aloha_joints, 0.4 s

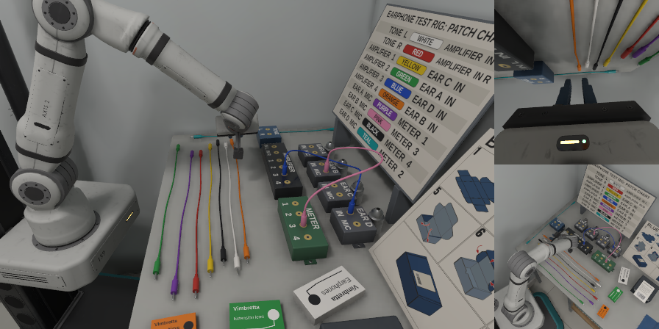R joints -14 19 111 57 66 55, 475 281 872, -20 74 -64, -96 -27 -1, 20. Torso joints 293. Camera 640 -533 1281, -14 84 -53, 99 15 -1
[-0.248, 0.339, 1.939, 0.991, 1.151, 0.968, 0.18, 0.293]

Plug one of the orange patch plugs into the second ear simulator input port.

[-0.342, 0.386, 1.980, 1.076, 1.059, 0.911, 0.16, 0.293]
